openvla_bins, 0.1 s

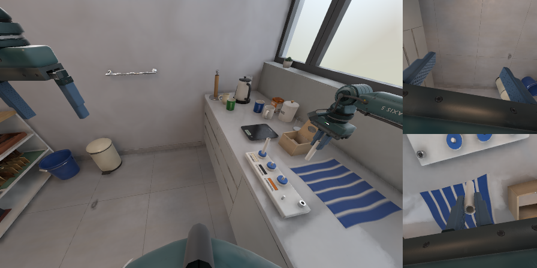R 469 44 544, 0 79 61, -19 -60 78, 16. L -321 -48 293, 0 79 62, -100 1 -1, 110. Base. Camera 605, 0 -79 -62

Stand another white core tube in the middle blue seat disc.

124 128 130 128 128 128 19 128 128 128 128 128 128 255 128 128 128
